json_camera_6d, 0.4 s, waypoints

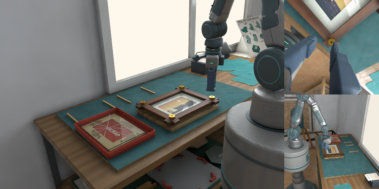R 307 -42 1109, 8 89 45, 31 -45 84, 38. Base. Camera 557, -6 -91 -40
{"arm": {"position": [0.307, -0.042, 1.109], "rotation": [-0.946, -0.073, 0.316, 0.314, -0.447, 0.837], "gripper": 0.038}, "base": [0.000, 0.000, 0.000]}

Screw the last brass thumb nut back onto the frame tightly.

{"arm": {"position": [0.278, -0.067, 1.074], "rotation": [-0.906, 0.222, -0.361, -0.421, -0.370, 0.828], "gripper": 0.051}, "base": [0.000, 0.000, 0.000]}
